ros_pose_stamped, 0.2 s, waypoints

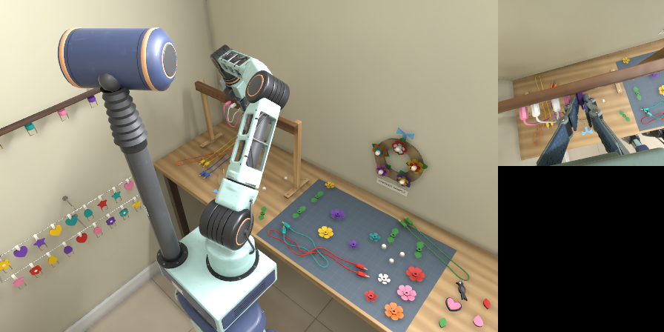R 519 420 351, 35 0 -94, 2 -100 0, 14. Base. Camera -325 -506 1123, 51 57 -65, 71 -71 -7
pose: {position: {x: 0.5185, y: 0.4196, z: 0.3515}, orientation: {x: -0.984, y: -0.009, z: -0.177, w: 0.001}}
gripper: {position: 0.0140}
base: {forward: 0.0000, left: 0.0000, turn_left: 0.000}

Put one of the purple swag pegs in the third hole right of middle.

pose: {position: {x: 0.5315, y: 0.4205, z: 0.3510}, orientation: {x: -0.982, y: -0.009, z: -0.190, w: 0.005}}
gripper: {position: 0.0001}
base: {forward: 0.0001, left: 0.0000, turn_left: 0.000}
